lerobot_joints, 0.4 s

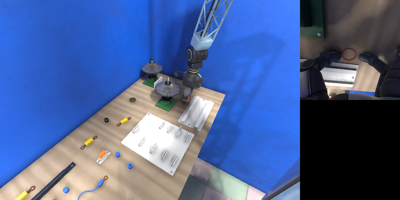R joints 27 81 3 82 -12 17 45, 670 -281 -2, 0 0 -100, 50 -87 0, 46, tips 0 -36 158, 30 125 157, 0 33 160, -30 125 157. Torso joints 857. Camera 184 282 597, 64 -39 -66, -53 -85 -1
{"j1.pos": 27.3, "j2.pos": 81.3, "j3.pos": 3.4, "j4.pos": 82.5, "j5.pos": -11.7, "j6.pos": 16.5, "j7.pos": 44.6, "grip.pos": 30, "thumb_x.pos": 0.0, "thumb_y.pos": -35.9, "thumb_z.pos": 158.0, "index_x.pos": 30.3, "index_y.pos": 124.8, "index_z.pos": 156.7, "middle_x.pos": 0.0, "middle_y.pos": 33.4, "middle_z.pos": 159.7, "ring_x.pos": -30.3, "ring_y.pos": 125.1, "ring_z.pos": 156.6, "t1.pos": 857.1}

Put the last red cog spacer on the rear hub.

{"j1.pos": 27.3, "j2.pos": 81.3, "j3.pos": 3.4, "j4.pos": 82.4, "j5.pos": -11.7, "j6.pos": 16.6, "j7.pos": 44.6, "grip.pos": 22, "thumb_x.pos": 0.0, "thumb_y.pos": -29.4, "thumb_z.pos": 158.0, "index_x.pos": 30.3, "index_y.pos": 124.6, "index_z.pos": 156.5, "middle_x.pos": 0.0, "middle_y.pos": 25.4, "middle_z.pos": 159.7, "ring_x.pos": -30.3, "ring_y.pos": 125.1, "ring_z.pos": 156.7, "t1.pos": 857.1}
